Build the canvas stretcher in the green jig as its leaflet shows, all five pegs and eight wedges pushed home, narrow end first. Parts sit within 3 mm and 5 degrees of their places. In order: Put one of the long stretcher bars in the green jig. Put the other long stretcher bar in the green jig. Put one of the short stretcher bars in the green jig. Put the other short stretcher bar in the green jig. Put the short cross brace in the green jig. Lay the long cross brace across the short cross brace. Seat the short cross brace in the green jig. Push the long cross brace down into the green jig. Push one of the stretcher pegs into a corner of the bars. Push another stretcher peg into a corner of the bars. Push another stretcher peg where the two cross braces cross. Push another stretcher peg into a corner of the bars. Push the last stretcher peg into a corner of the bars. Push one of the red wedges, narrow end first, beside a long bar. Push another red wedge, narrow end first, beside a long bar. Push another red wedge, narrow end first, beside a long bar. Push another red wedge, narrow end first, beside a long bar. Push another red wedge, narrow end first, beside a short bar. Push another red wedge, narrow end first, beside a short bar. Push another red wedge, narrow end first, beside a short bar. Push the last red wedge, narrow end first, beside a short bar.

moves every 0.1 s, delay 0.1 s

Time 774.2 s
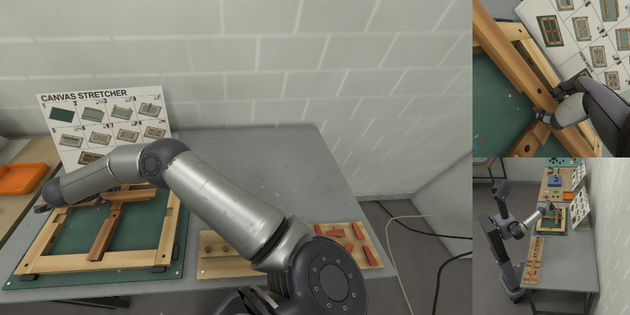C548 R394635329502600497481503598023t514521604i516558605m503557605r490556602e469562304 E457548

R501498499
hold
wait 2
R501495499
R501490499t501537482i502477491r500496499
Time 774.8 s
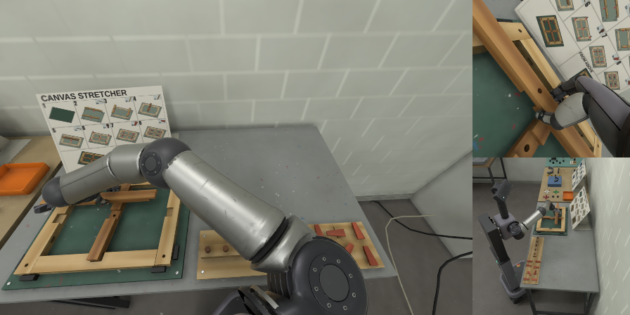C548 R394635329502600497481503598023t515521604i515558605m503557605r490556601e469562304 E457548

R501483499
R501477499
R500474499t501537482i498478491
R500475499
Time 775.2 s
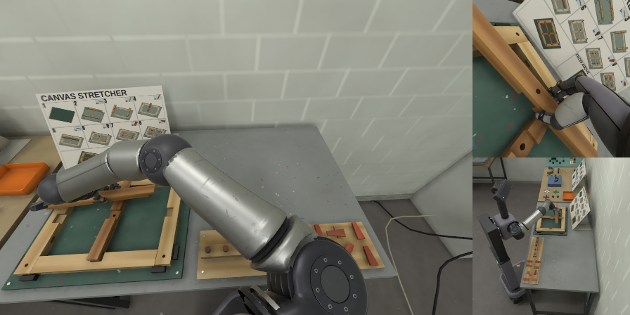C548 R394630329502600497481503598023t514521604i520557605m503557605r490556602e470558304 E457548

R500483499
hold
hold
R500497499
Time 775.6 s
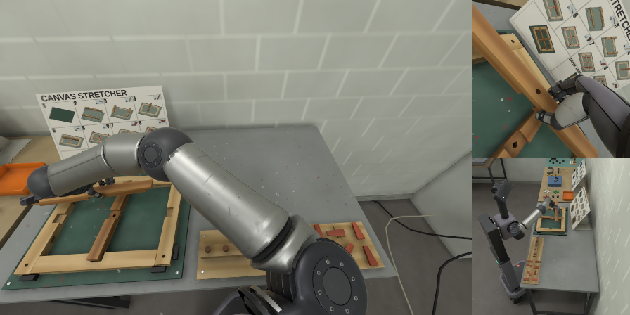C548 R394625329502600497481503598023t514521604i520557605m503557605r490556602e471556304 E457548

hold
hold
R507498494502501500500
R514499488505502501500e507486502
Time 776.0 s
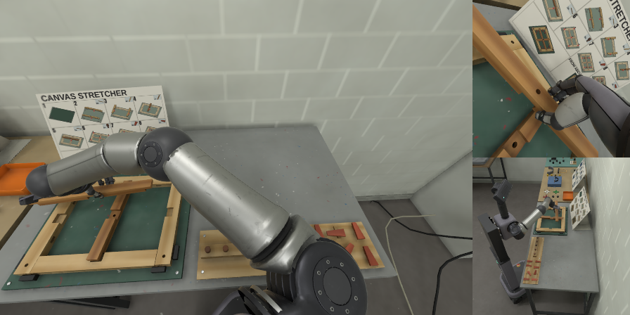C548 R394625329502600497481503598023t514521604i520557605m503557605r490556602e471556304 E457548

R527499477510504501500e510476500
R538500469514505502500e510470496
R539505469514505502500
R533512474512504501500
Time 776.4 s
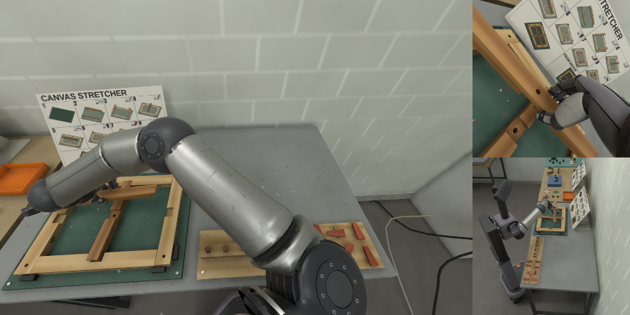C548 R402625322500600508485492599023t514521604i520557605m503557605r490556602e474547303 E457548

R521519484
R510522491
R504517496
hold
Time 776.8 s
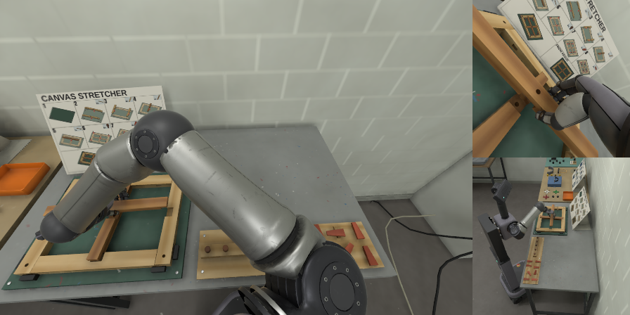C548 R409630318500599516488484598023t514521604i520557605m503557605r490556602e473547301 E457548

hold
hold
hold
R500502499
R500505500501500501500
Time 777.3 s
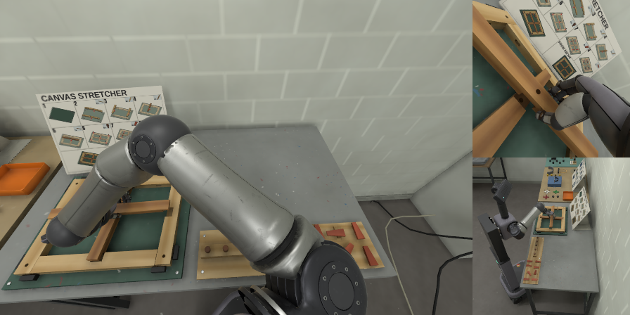C548 R409632318500599516488484598023t514521604i520557605m503557605r490556602e472548301 E457548

R500507500
R501507500
R500506499
R500504499
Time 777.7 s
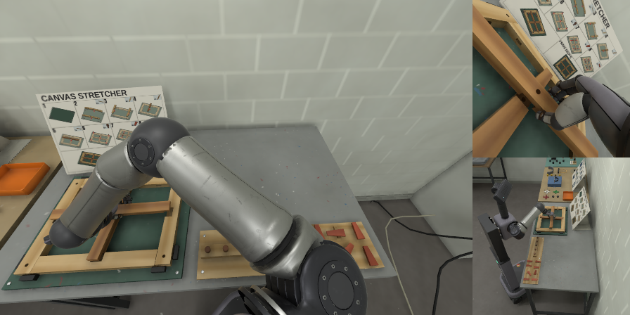C548 R409635318500599517488483598023t514521604i520557605m503557605r490556602e471549301 E457548

hold
R500502499
R499501499
R499501499
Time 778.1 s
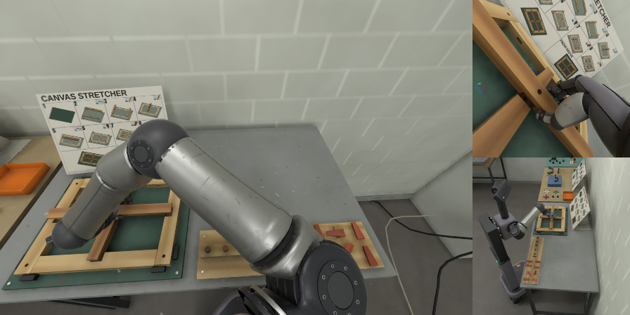C548 R409636318499599517488483598023t514521604i520557605m503557605r490557602e470550300 E457548

R499502499500500501500
R500504499
R500505499500500502500
R501506499
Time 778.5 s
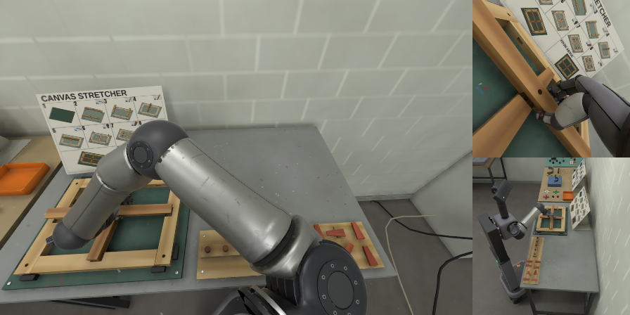C548 R409636318498599517488483598023t513521604i520557605m503557605r489557602e470550301 E457548

R501508500499500502500
R501509500e501505504
R501509498499500501500e500507504
R501509497
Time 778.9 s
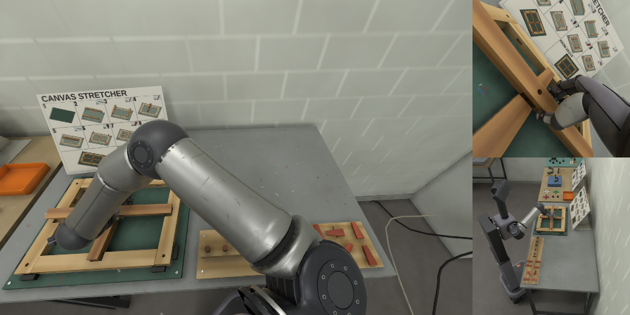C548 R408636318496598517489482598023t513521604i520557605m503557605r489556602e470550302 E457548

R501509495
R501509494
R501509493
R501508494498500499500
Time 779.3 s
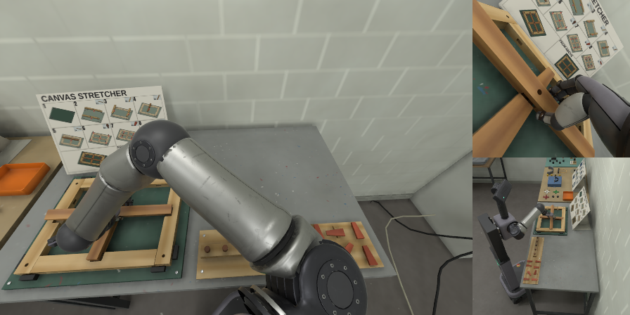C548 R408637317495598518489482598023t513521604i520557605m503557604r489557602e470551301 E457548

R500509496493500499500
R500509497489499499500
R500510498487499499500
R500510499489499499500
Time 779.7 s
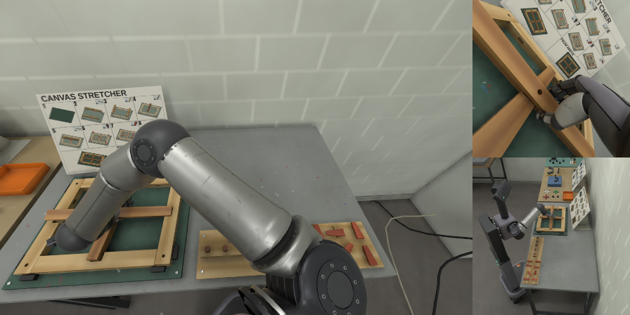C548 R408637317495599512489487599023t513521604i520557605m503557604r489557602e471551303 E457548

R500511499490500499500
R500512499492500498500t504538481i497479492m501488496
R500514499
R500516499
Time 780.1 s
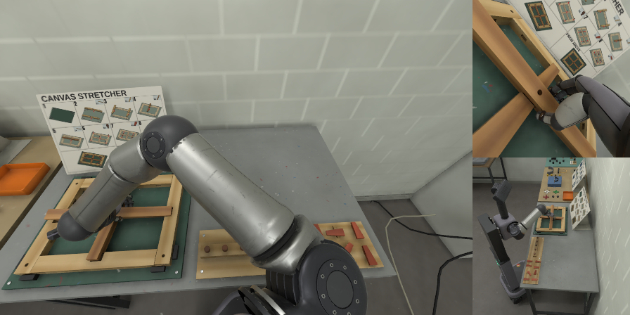C548 R408637317495600504489495599024t513521604i518557605m503557604r489556602e473551305 E457548

R501515499497500499500
hold
hold
R500504500499500500500
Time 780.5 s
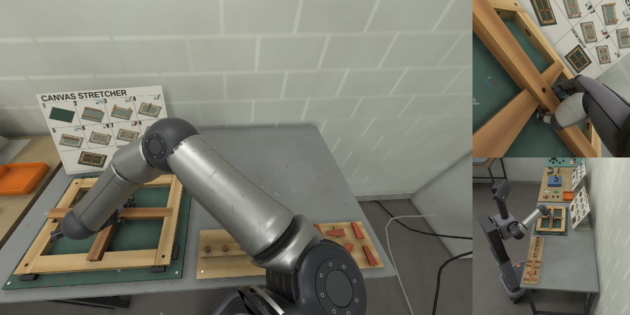C548 R409640317496600502489498599023t513521604i517558605m504557605r489557602e473552306 E457548

hold
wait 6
R500501500
R500498499500500500500
R500494499
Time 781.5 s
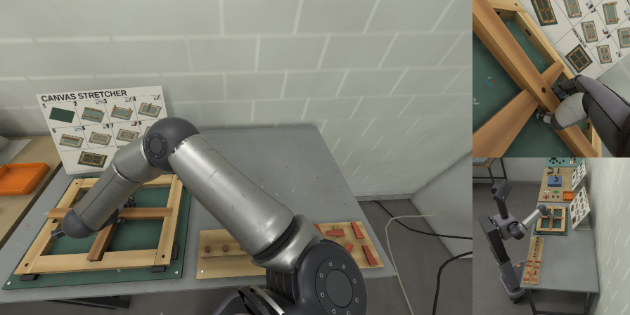C548 R409640317496600501488499599023t513521604i517558605m504557605r489557602e473552306 E457548

R501490499
R501485499
R501481499
R501475499
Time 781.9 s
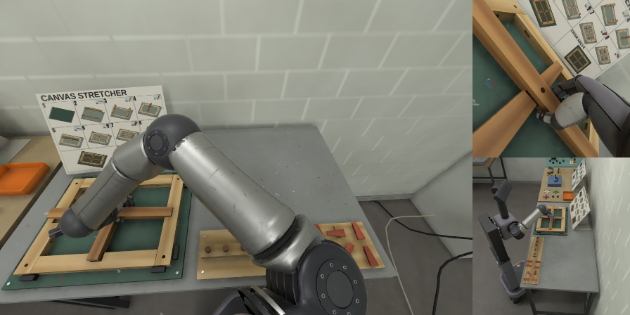C548 R409638316496600501488499599023t513521604i517558605m504557605r489557602e474551306 E457548

R500469500e510485502
R500468499
R500472499
R500481499
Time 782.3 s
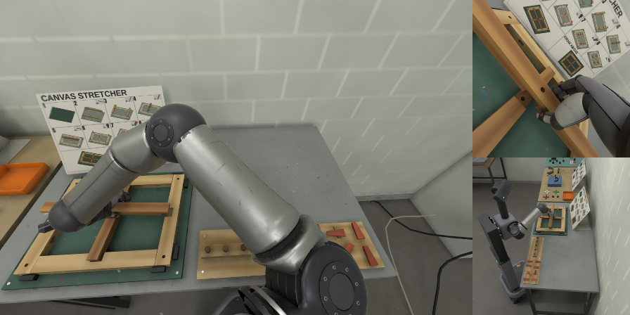C548 R409628316496600501488499599023t514521604i517558605m504557605r489556602e478545306 E457548

R500489499
Rt503537482i500478492
hold
hold
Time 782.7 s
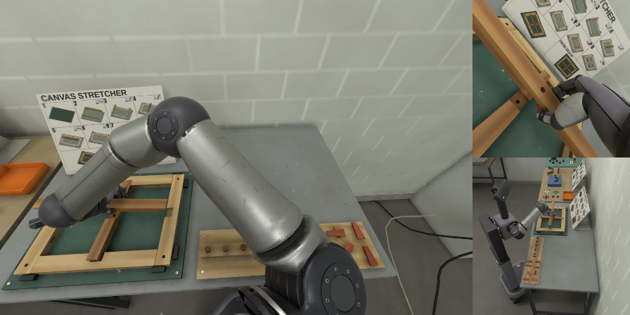C548 R409625316496600501488499599023t514521604i516558605m504557605r489556602e478544306 E457548

R501498499500499501500
R502498500500496500500
R504498501500491500500
R506498502501485500500
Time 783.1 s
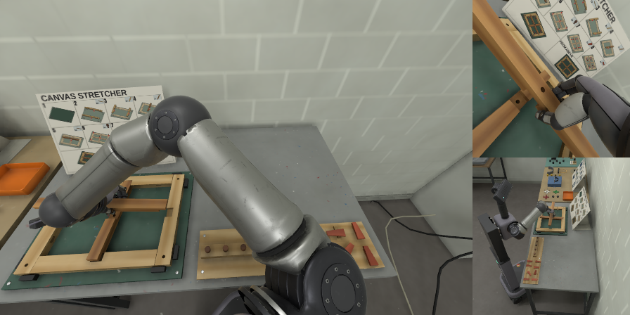C548 R409625316496600501486499599023t514521604i516558605m504557605r489556602e479543306 E457548

R508499503500479500500
R510499503500475499500e523493516
R511499503500472499500e526495518
R511499504500471499500
